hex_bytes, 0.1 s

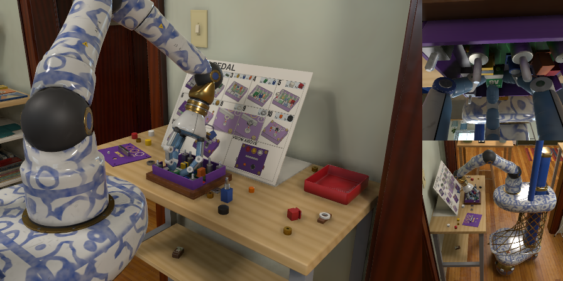R -91 398 905, -34 86 -38, 33 -27 -90, 18, tips 0 -19 146, 20 12 147, -7 4 141. Base. Camera 432, 0 34 94, 100 0 0

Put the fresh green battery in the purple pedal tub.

7FB7F6800800800800FC88007F680D800800800800800800800800800
